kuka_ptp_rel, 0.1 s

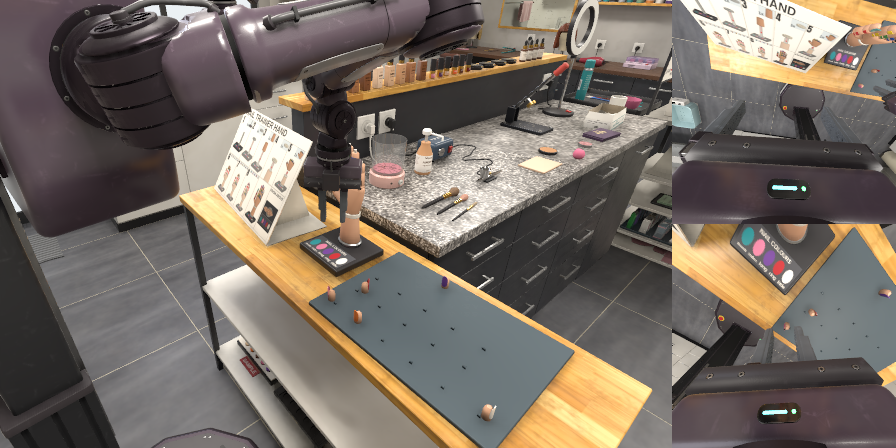R joints 106 28 -118 108 -66 7 129, 436 -102 1028, 0 0 -100, 64 -77 0, 29. L joints 154 40 -136 108 -79 43 143, 442 246 1278, 0 0 -100, 0 -100 0, 110. Torso joints 859. Base. Camera -81 -623 1437, 61 61 -51, 71 -71 1

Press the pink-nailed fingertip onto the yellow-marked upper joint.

R: PTP_REL {A1 -2.43, A2 1.87, A3 -1.21, A4 1.23, A5 1.33, A6 -3.38, A7 2.45}
